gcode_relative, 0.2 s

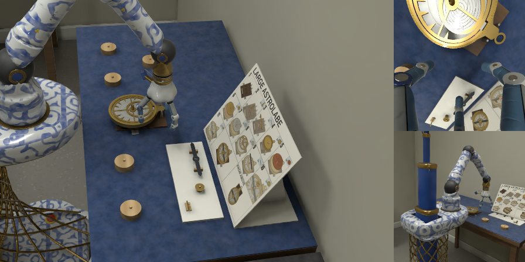R 479 -13 90, -1 -1 -100, 100 1 -1, 99, tips 0 -62 147, 48 28 147, -48 28 147. Base. Camera 265 -1357 1266, 18 72 -67, 98 -19 6

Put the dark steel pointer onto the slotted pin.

G91 G1 X26.4 Y-35.8 Z-1.3 A0.0 B0.0 C0.0 S80.9
M100 (thumb) 0.0 4.8 0.0
M100 (index) -6.2 -3.7 -0.1
M100 (middle) 6.0 -3.5 0.0
